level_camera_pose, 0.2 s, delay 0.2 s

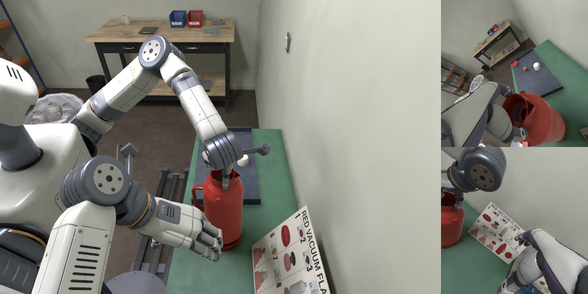R -76 464 254, 0 100 0, 100 0 5, 96, tips 15 -12 123, 21 106 124, 4 106 125, -13 107 122, -28 104 102. L -2 570 527, -1 100 0, 15 0 -99, 71, tips 15 -6 125, 23 -92 128, 6 -91 125, -10 -43 56, -22 -42 51. Base. Camera 1716, -1 65 76, 100 2 0
R481616313500600500600500505096t500500500i500500500m500500500r500500500l500500500 L499643382499600500515500401071t500500500i500500500m500500500r500500500l500500500 B500500500

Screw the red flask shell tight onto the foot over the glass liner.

L499649382500600500520500402056t501467495i499509501m500522496
